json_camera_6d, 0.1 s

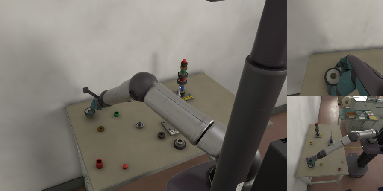R -284 81 1287, -55 68 49, 4 -57 82, 34, tips 15 13 124, 15 80 125, 6 44 71, -10 40 63, -21 39 56. Camera 1605, 1 -82 -57
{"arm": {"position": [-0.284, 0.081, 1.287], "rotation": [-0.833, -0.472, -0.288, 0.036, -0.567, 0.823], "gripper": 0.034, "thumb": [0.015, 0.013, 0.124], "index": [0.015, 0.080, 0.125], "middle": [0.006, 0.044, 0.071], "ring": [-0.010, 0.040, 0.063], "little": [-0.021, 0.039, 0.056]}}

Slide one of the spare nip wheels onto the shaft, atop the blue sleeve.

{"arm": {"position": [-0.263, 0.055, 1.263], "rotation": [-0.833, -0.485, -0.266, 0.067, -0.565, 0.823], "gripper": 0.019, "thumb": [0.016, 0.029, 0.122], "index": [0.016, 0.064, 0.124], "middle": [0.006, 0.044, 0.069], "ring": [-0.010, 0.040, 0.061], "little": [-0.021, 0.040, 0.054]}}
